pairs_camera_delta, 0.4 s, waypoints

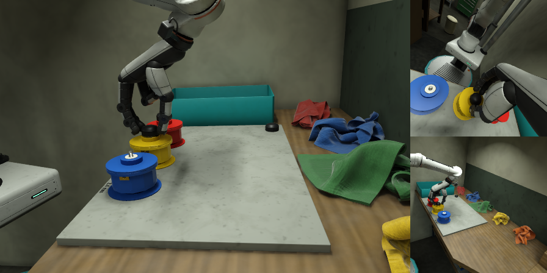R -129 -25 730, 5 95 31, -92 -7 39, 41, tips 20 33 177, 34 96 178, 8 97 177, -14 60 80, -32 59 72. Base. Camera 1095, -5 -95 -30

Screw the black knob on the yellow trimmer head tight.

position x=+1 y=+1 z=+1 rotation rx=-2.8 ry=-46.2 rz=-14.9 grip=+9 thumb thumb_x=+1 thumb_y=-3 thumb_z=+0 index index_x=-1 index_y=+7 index_z=+0 middle middle_x=+0 middle_y=+5 middle_z=+0 ring ring_x=+0 ring_y=-2 ring_z=+8 little little_x=+1 little_y=-4 little_z=+10 | base forward=+0 left=+0 turn_left=+0.0
